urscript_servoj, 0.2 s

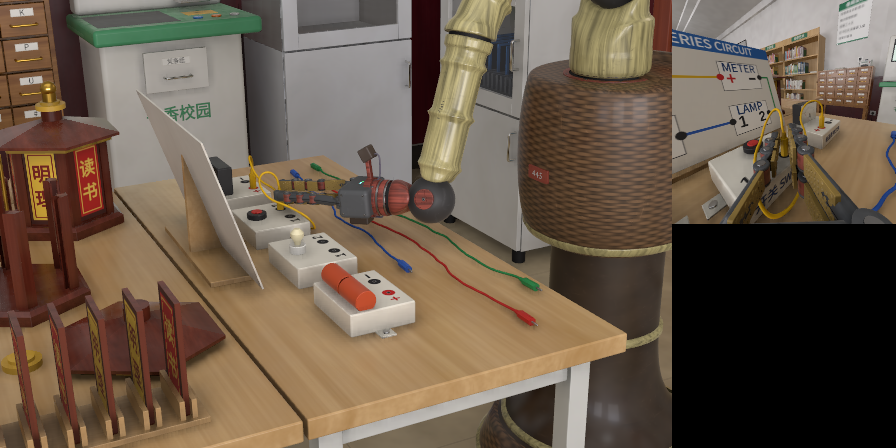R joints -15 44 65 51 -111 78 -19, 719 -70 847, 63 -77 -7, -77 -63 1, 12. Torso joints 260. Camera 1399 1476 1407, -42 -84 -35, -89 46 -3
servoj([-0.2698, 0.7612, 1.1365, 0.8969, -1.9424, 1.3671, -0.3296])
rq_move(232)
set_torso([0.260])

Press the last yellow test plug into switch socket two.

servoj([-0.2694, 0.7632, 1.1372, 0.8983, -1.9398, 1.3505, -0.3267])
rq_move(255)
